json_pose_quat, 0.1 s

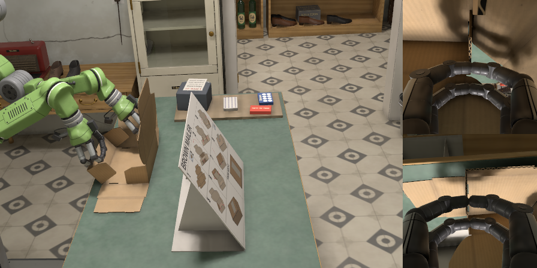R 474 -110 92, 32 7 -94, -1 100 7, 0, tips 19 -8 130, 18 6 130, -18 6 130, -18 -7 129. L 599 112 76, 67 0 -74, -1 100 0, 0, tips 18 7 129, 18 -3 129, -18 -6 131, -18 6 131. Base. Camera 927 -1497 949, -8 87 -49, 100 6 -6
{"right": {"position": [0.474, -0.110, 0.092], "rotation": [0.163, 0.000, 0.986, 0.038], "gripper": 0.000, "thumb": [0.019, -0.008, 0.130], "index": [0.018, 0.006, 0.130], "middle": [-0.018, 0.006, 0.130], "ring": [-0.018, -0.007, 0.129]}, "left": {"position": [0.599, 0.112, 0.076], "rotation": [0.361, -0.003, 0.933, 0.002], "gripper": 0.000, "thumb": [0.018, 0.007, 0.129], "index": [0.018, -0.003, 0.129], "middle": [-0.018, -0.006, 0.131], "ring": [-0.018, 0.006, 0.131]}, "base": [0.000, 0.000, 0.000]}

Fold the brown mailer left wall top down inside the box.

{"right": {"position": [0.485, -0.112, 0.081], "rotation": [0.146, -0.001, 0.989, 0.033], "thumb": [0.019, -0.007, 0.129], "index": [0.018, 0.006, 0.129], "middle": [-0.018, 0.006, 0.129]}, "left": {"position": [0.599, 0.113, 0.069], "rotation": [0.358, -0.003, 0.934, 0.003], "thumb": [0.018, -0.008, 0.119], "index": [0.018, 0.017, 0.114], "middle": [-0.018, 0.018, 0.113], "ring": [-0.018, -0.018, 0.112]}}
